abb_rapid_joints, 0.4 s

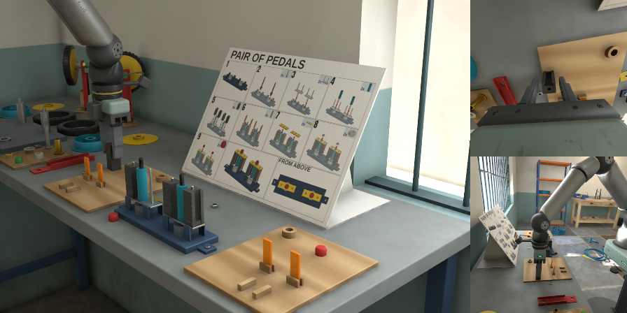R joints -4 44 10 96 -11 41 25, 579 114 813, 0 0 -100, -8 -100 0, 42. Torso joints 483. Camera -54 -1015 1196, 63 71 -30, 75 -67 -1
MoveAbsJ [-4.3,43.7,10.4,96.2,-10.8,41.1,24.5], vmax, fine, tool0;
g_MoveTo 41.9;
Set_torso [483.4];

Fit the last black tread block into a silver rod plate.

MoveAbsJ [-4.3,43.6,10.4,96.3,-10.8,41.0,24.5], vmax, fine, tool0;
g_MoveTo 0.3;
